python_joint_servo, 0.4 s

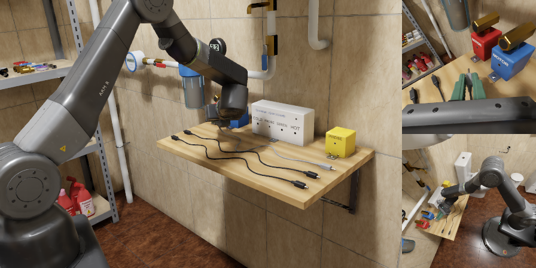R joints -14 55 67 74 52 78, 665 308 53, 21 83 -51, 95 -30 -9, 12. Torso joints 345. Base. Camera 102 -662 445, 43 83 -37, 87 -49 -8
arm.servo_j([-0.247, 0.958, 1.168, 1.288, 0.906, 1.360])
arm.gripper.move(0.012)
torso.move(0.345)
base.move(0.000, 0.000, 0.000)

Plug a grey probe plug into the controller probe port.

arm.servo_j([-0.189, 0.906, 1.287, 1.439, 0.737, 1.404])
arm.gripper.move(0.000)
